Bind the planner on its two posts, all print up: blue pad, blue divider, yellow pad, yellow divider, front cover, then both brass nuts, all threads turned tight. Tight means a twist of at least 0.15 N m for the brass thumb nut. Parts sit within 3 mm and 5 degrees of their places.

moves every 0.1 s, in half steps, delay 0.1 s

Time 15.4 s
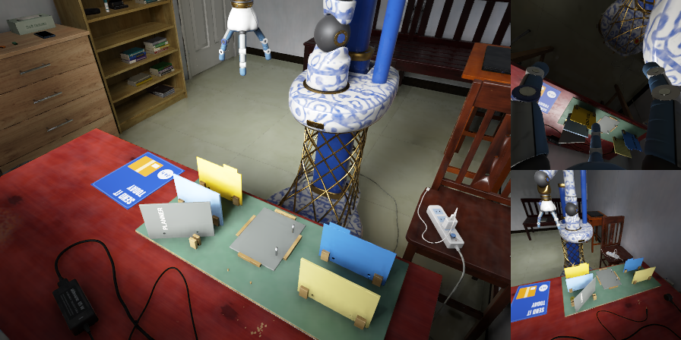C538 R488580495499600500586500448142t500418647i571541647m429541647e559485523

hold
B504502500
B513506500
B524511500
B531515501
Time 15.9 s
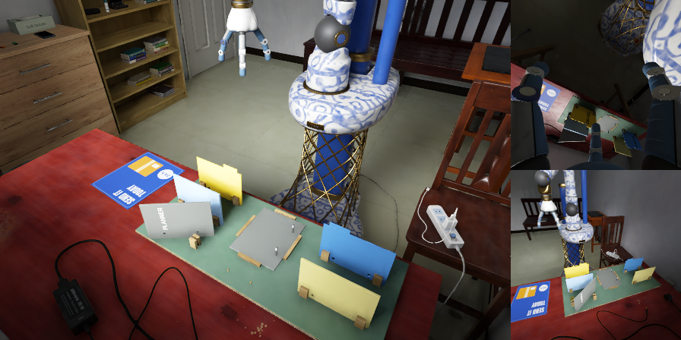C538 R488579491499600499586500448142t500418647i571541647m429541647e559485520

B533517501
B530515500
B521510500
B510504500
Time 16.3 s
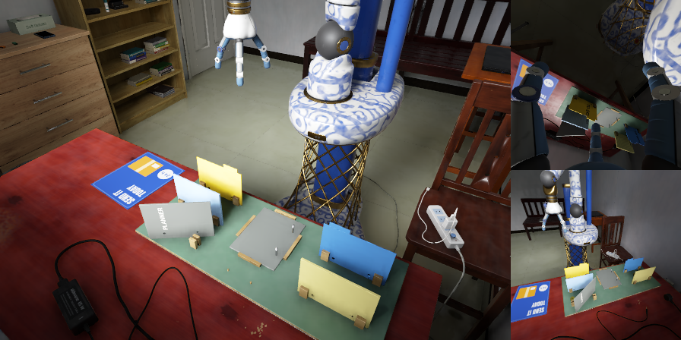C538 R487580476499600500586501448142t500418647i571541647m429541647e557485505

hold
hold
hold
hold
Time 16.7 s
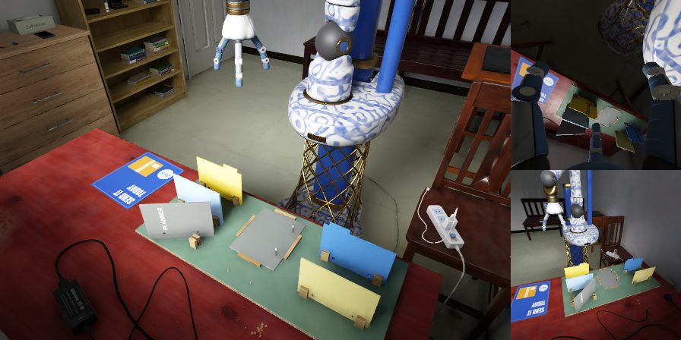C538 R487580475499600500586500448142t500418647i571541647m429541647e557485503

hold
R496500495498502499500t500503500i498499500m502499500
R492502491498504499500t500508500i493496500m507496500
R488504489497506498500t500512500i490494500m510494500
R486506488497510498500t500510500i491495500m509495500
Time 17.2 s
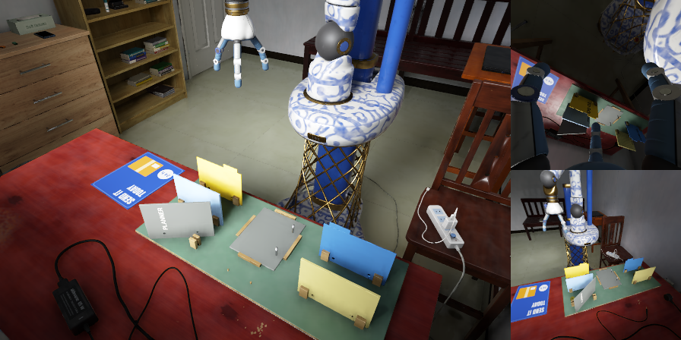C538 R486580474500600499585500447140t500422647i568539647m432539647e556485502

R484506484495514497500t500508500i491495500m509495500
R482508480494516494500t500506500i491495500m509495500
R480508479492518493500t500505500i491495500m509495500
R476510477491522492500t500506500i491495500m509495500
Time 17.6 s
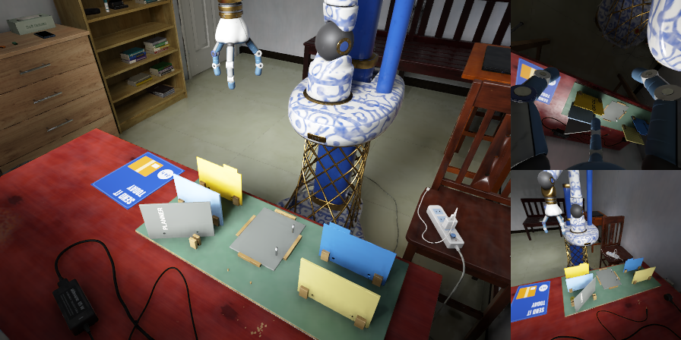C538 R483581470502600495580495440114t500434647i556532647m444532647e550485500

R476512474489526491500t500507500i491495500m509495500
R475514472488528489500t500507500i491494500m509494500
R471514470489530487500t500508500i491494500m509494500
R470516469491530488500t500508500i490494500m510494500
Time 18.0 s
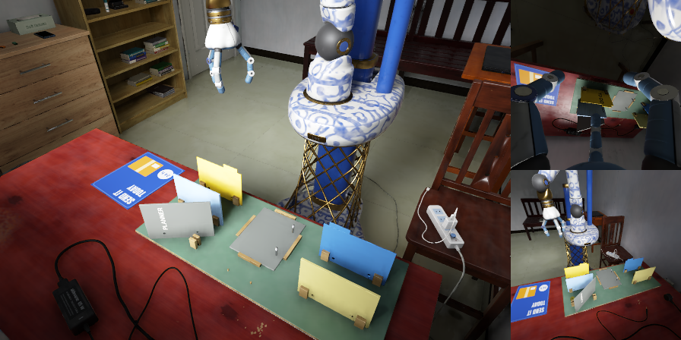C538 R478584465508599487567485427092t500442647i545526647m455526647e542486497

R471518467491530488500t500508500i490494500m510494500
R469518466490530485500t500508500i489494500m511494500
R469520466490530485500t500510500i489494500m511494500
R467522465491530483500t500512499i488494499m512494499
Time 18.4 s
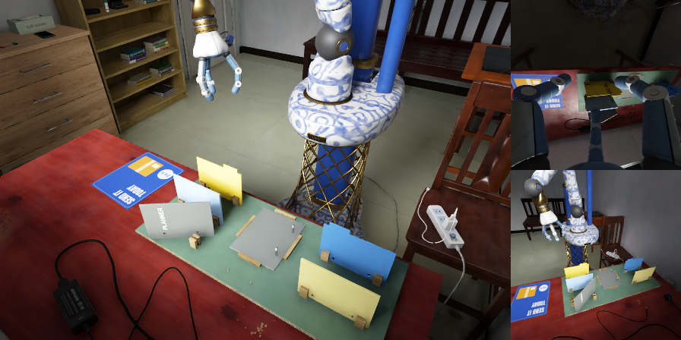C538 R471587457515596478547474415067t500452647i534519647m466519647e531489494

R468522463491528483500t500512499i494497499m506497499
R468522463491528483500t500513500i495497500m505497500
R470524464492528482500t500512500i497498500m503498500
R469524466492528482500t500502499i495497498m505497498
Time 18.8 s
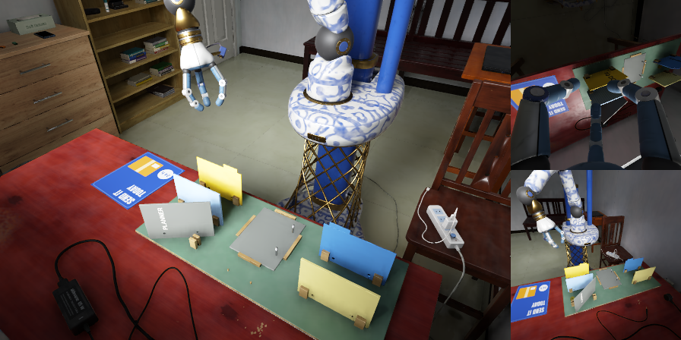C538 R465592449521593469523464410043t500467646i524514646m476514646e519494490

R467524465495528481500t500513495i481489491m519489491
R467524465495528481500t500502500i499500500m501500500
R467526465493526480500t500511497i490494495m510494495
R469524466494526478500t500497502i509505504m491505504
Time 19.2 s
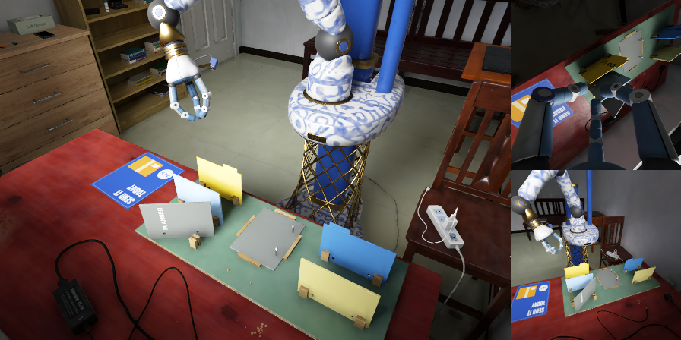C538 R458598441527588460499459409017t500478644i512507642m488507642e509501487

R469524466494526478500t500497502
R468524468497526477500
R467524469497526477500
R469524470497526477500
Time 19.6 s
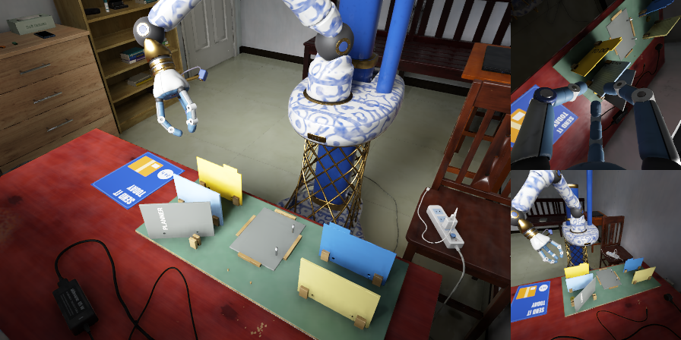C538 R451603434533581452475458413030t500476646i520511646m480511646e498511484

R470522471496524475500
R470520471496524475500
R473520475498522476500
R476518477497520477500
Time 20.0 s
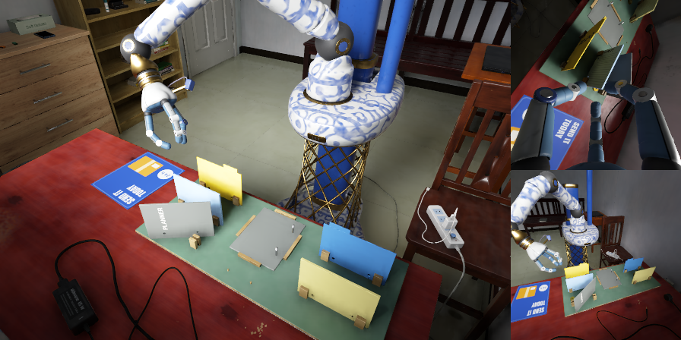C538 R445607427538574444452464420032t500475647i521512646m479512646e490522482

R477516480499518478500
R478514482499516481500
R481514484500512484500
R483512485499512486500
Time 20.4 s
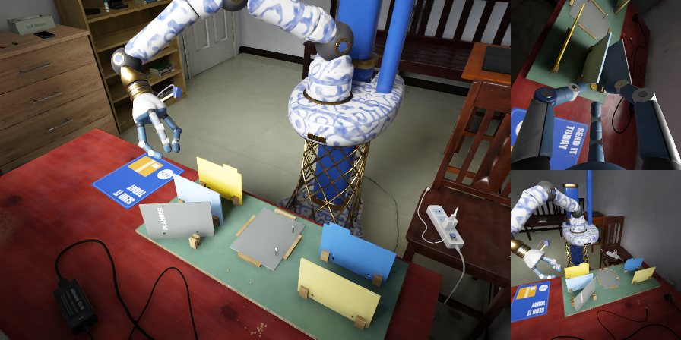C538 R440611422542567438437472427032t500475647i521512646m479512646e484532481

R486510488500510488500
R492508491498506492500
R493506492499504495500
R494506494500504496500
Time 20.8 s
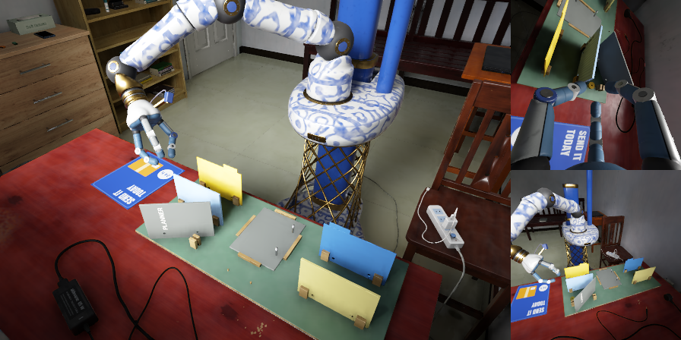C538 R437613420544563435430478432032t500475647i521512646m479512646e481539481

hold
hold
hold
R512512491
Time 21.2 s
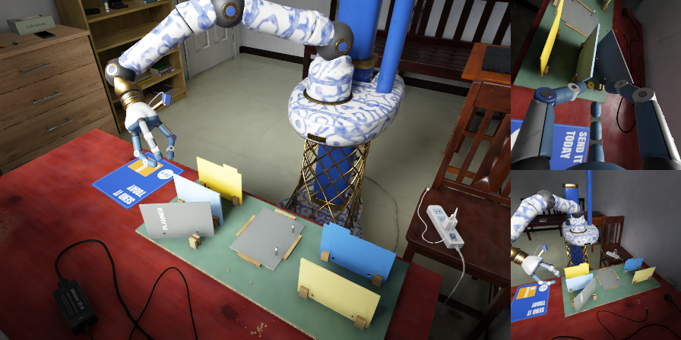C538 R437614419544562435429480433032t500475647i521512646m479512646e480540480

R523526481
R528530475
R528530475
R529530478
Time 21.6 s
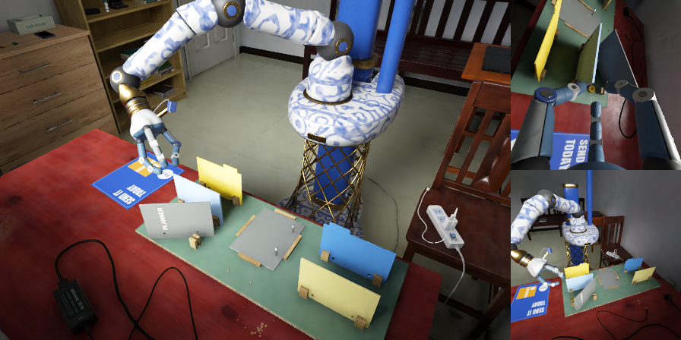C538 R440618415544562435428480433032t500475647i521512646m479512646e481540479

R528530479
R526526483
R520520486
R511510493
